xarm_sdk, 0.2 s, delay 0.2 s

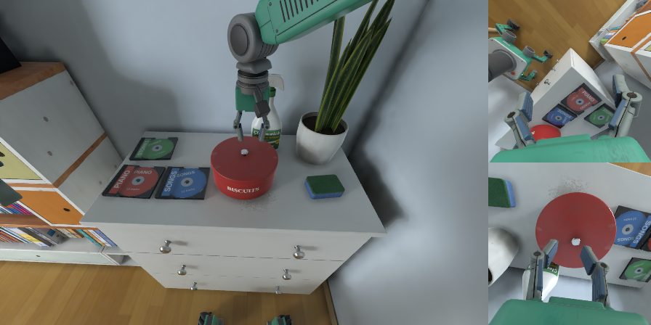R 526 -3 167, 0 0 -100, 0 100 0, 41. L 339 458 183, 1 -1 -100, 58 81 -1, 116. Base. Head 1 44. Camera 125 7 455, 72 1 -69, 2 -100 0
right.set_servo_cartesian([526.2, -3.2, 167.5, -179.8, -0.2, 180.0])
right.set_gripper_position(298)
left.set_servo_cartesian([339.3, 458.1, 183.0, -179.7, 0.7, 144.5])
left.set_gripper_position(850)
base.move(0.0, 0.0, 0.0)
head.move(1.3, 43.7)

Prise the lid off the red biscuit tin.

right.set_servo_cartesian([535.5, 14.1, 147.9, -180.0, 0.0, 179.9])
left.set_servo_cartesian([316.3, 498.0, 164.2, -179.9, 0.3, 140.3])
base.move(0.0, -0.1, 0.0)
